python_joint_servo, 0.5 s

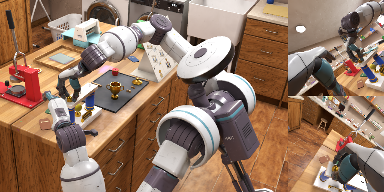R joints 151 6 -92 99 78 -88 90, 665 242 183, 1 -2 -100, 100 5 0, 29, tips 21 34 153, 34 83 154, 9 83 154. L joints 39 46 48 134 85 -67 -5, 565 430 223, 69 -31 -66, -59 27 -76, 119, tips 21 14 152, 30 -130 154, 6 -130 154. Torso joints 282. Base. Camera -403 1302 1081, 47 -73 -51, -81 -58 8
right.servo_j([2.637, 0.100, -1.600, 1.726, 1.353, -1.536, 1.579])
right.gripper.move(0.029)
right.move_thumb(0.021, 0.034, 0.153)
right.move_index(0.034, 0.083, 0.154)
right.move_middle(0.009, 0.083, 0.154)
left.servo_j([0.674, 0.795, 0.829, 2.332, 1.489, -1.163, -0.089])
left.gripper.move(0.119)
left.move_thumb(0.021, 0.014, 0.152)
left.move_index(0.030, -0.130, 0.154)
left.move_middle(0.006, -0.130, 0.154)
torso.move(0.282)
base.move(0.000, 0.000, 0.000)

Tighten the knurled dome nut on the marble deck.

right.servo_j([2.455, 0.262, -1.455, 1.727, 1.514, -1.144, 0.561])
right.gripper.move(0.032)
right.move_thumb(0.021, 0.032, 0.154)
right.move_index(0.033, 0.083, 0.154)
right.move_middle(0.009, 0.084, 0.155)
left.servo_j([0.673, 0.796, 0.828, 2.331, 1.488, -1.163, -0.089])
